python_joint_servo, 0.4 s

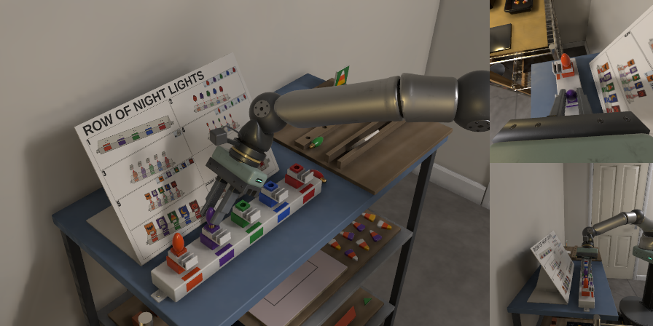R joints -26 65 -34 51 74 57 -79, 800 270 969, 34 55 -76, 85 -52 0, 21. Torso joints 537. Base. Camera 493 1015 1703, 24 -76 -61, -95 -30 0
arm.servo_j([-0.448, 1.132, -0.593, 0.884, 1.297, 0.991, -1.378])
arm.gripper.move(0.021)
torso.move(0.537)
base.move(0.000, 0.000, 0.000)

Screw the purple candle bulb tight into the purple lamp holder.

arm.servo_j([-0.680, 1.073, -0.761, 1.129, 1.292, 0.650, -0.915])
arm.gripper.move(0.017)
